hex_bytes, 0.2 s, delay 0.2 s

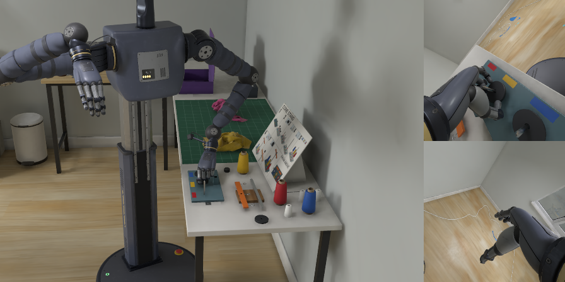R -342 544 1407, 0 100 0, 47 0 -88, 96, tips 15 -12 123, 21 106 124, 4 106 125, -13 107 122, -28 104 102. L -15 1094 1916, -1 100 2, 24 -1 97, 31, tips 16 -15 109, 16 -78 108, 6 -45 63, -10 -43 56, -22 -42 51. Base. Camera 1903, 1 42 91, 100 -2 0

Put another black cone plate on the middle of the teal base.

80080080080080080000080080080080080080080080080080080080080080080080280481D800800800D5B800800800800800800800800800800800800800800800800800800
